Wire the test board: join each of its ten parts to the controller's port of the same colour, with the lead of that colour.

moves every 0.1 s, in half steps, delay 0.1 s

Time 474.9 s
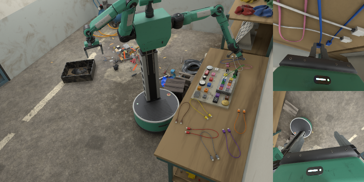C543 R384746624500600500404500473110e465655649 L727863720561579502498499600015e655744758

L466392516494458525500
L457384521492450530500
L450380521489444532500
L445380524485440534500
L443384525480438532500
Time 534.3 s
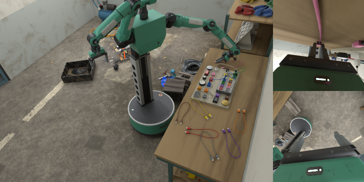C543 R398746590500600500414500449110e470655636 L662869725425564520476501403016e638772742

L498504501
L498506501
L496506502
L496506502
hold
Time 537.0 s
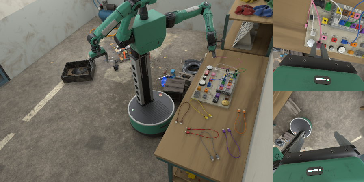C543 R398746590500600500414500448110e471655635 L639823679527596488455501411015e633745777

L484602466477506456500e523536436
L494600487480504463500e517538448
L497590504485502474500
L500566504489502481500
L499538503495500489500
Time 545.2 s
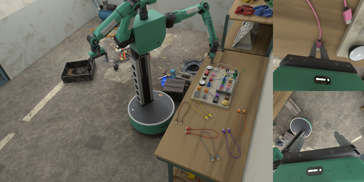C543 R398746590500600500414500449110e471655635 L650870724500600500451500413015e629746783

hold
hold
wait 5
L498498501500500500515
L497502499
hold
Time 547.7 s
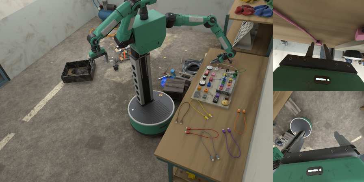C543 R398746590500600500414500448110e470655636 L650868723433564538451501413030e639765746

L493426499500488500500e502450541
L494406501500472500500
L497434504500454500500
L501482506501446502500
L504528503502454504500
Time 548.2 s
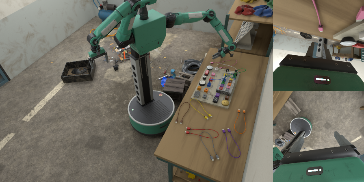C543 R398746590500600500414500449110e470655636 L650853723426564520474501403030e639756758

L503552501502468504500
L501554497500484504500
L497538499499494503500
L496516500500498500500
hold
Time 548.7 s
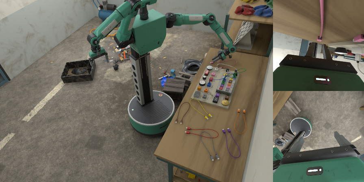C543 R399746590500600500414500448110e470655635 L651864723421561505494501400030e638763755

hold
hold
L498514501
L498528501
L497526499
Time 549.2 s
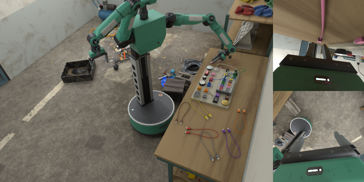C543 R398746590500600500414500449110e470655636 L651866724421561505494501400030e638764754

L497518499
L498508501
hold
L496500502500500500470
hold
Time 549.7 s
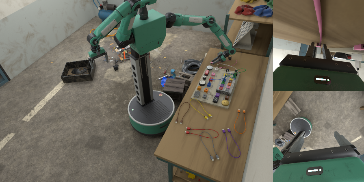C543 R398746590500600500414500449110e470655636 L651870724421561505495501400030e638767751

hold
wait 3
L497494499
L497484499500502496500
L498466501499502494500e503464521
L496448502500502491500
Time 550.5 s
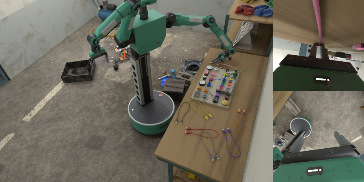C543 R399746590500600500414500449110e471655636 L651869723422562506494501400015e638766752

L499426503499504483500
L500408504498506477500
L502394508496510469500
L503384507495512462500
L505376506495512456500
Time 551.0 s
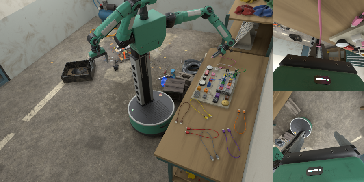C543 R398746590500600500414500449110e470655635 L651849724435575508489501401015e635750771

L506372508493514452500
L507374510489516450500e437482595
L512376512489516450500e436494584
L516376515487516449500e435502573
L520376515486516447500e436506566
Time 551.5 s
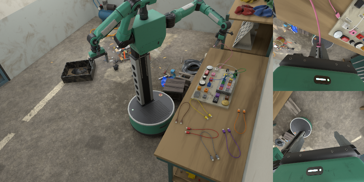C543 R398746590500600500414500449110e471655635 L655816726475597507476501403015e618742799

L524380517483516446500
L527380520482516444500
L533380522480518443500
L535384523478518444500e433524545
L532398520479516450500e440532537
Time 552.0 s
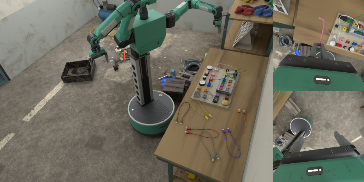C543 R398746590500600500414500449110e471655635 L662784731525596490462501407015e600744815

L526418517480514458500e449534529
L518460509485510469500
L505502502488508479500
L492552493492504488500
L479588484e476510509
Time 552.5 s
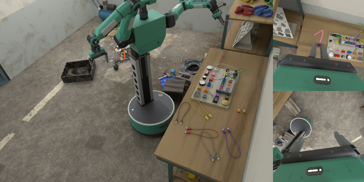C543 R398746590500600500414500449110e471655635 L669769734553580472452500412015e587751822

L467602463e497508499
L459598442e518506491
L452578419e548498475
L447556403e570496462
L446542395e588494447
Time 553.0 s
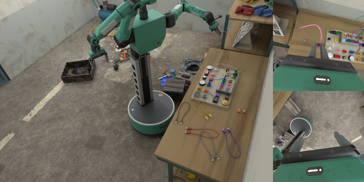C543 R398746590500600500414500449110e471655635 L661793722554578470452500412015e589753821

L445536393e600486430
L444536392e608478415
L444538392e611478398
L446540393
L449548398
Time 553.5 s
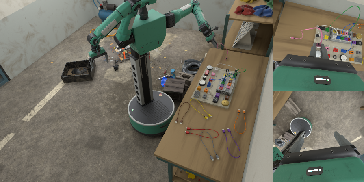C543 R398746590500600500414500448110e471655635 L647805693554578470452500412015e615749802

L456568412
L464590433
L477608462e549500394
L488616484e532510414
L494610496e521526437
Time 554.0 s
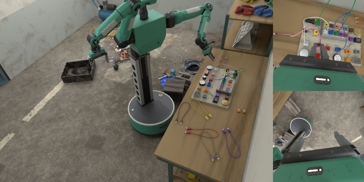C543 R398746590500600500414500448110e471655636 L637826673554578470452500412015e636745769

L495598503e513534449
L497576504e508530461
L498552501e504526471
L496528502
hold
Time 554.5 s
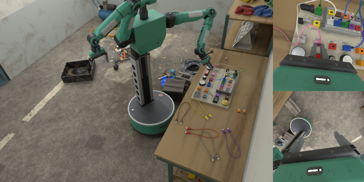C543 R398746590500600500414500449110e471655636 L636850672554578470451500413015e640752757

L498496501
hold
hold
hold
hold
